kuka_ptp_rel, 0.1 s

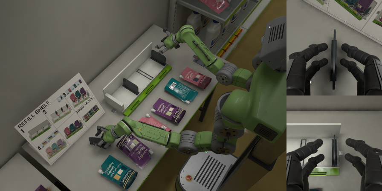R joints 2 -5 63 63 30 -98 117, 669 -221 986, 64 -2 -77, 0 -100 3, 46, tips 19 -30 147, 18 31 147, -18 31 147, -18 -30 147. L joints 23 -7 48 63 16 -76 119, 611 448 858, 56 33 -76, 51 -86 0, 27, tips 18 22 147, 18 -21 146, -18 -21 146, -18 21 146. Torso joints 694. Base. Camera 46 801 2195, 34 -45 -83, -80 -60 0

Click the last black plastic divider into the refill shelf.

R: GRIP(46.1)
L: GRIP(19.7)
L: SET_thumb({thumb_x 0.0, thumb_y -2.0, thumb_z 0.0})
L: SET_index({index_x 0.0, index_y 1.8, index_z 0.0})
L: SET_middle({middle_x 0.0, middle_y 1.8, middle_z 0.0})
L: SET_ring({ring_x 0.0, ring_y -2.8, ring_z 0.0})
